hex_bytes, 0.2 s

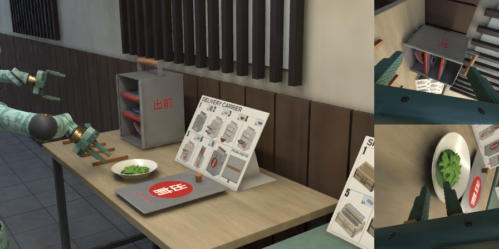R -342 609 1808, 76 65 -8, 64 -76 -7, 24. L -635 423 2346, 94 30 15, 30 -95 4, 110. Base. Camera 680, -1 26 97, 100 3 0

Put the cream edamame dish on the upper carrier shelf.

7917E682280D7D0802C8A800800800800800800000800800800
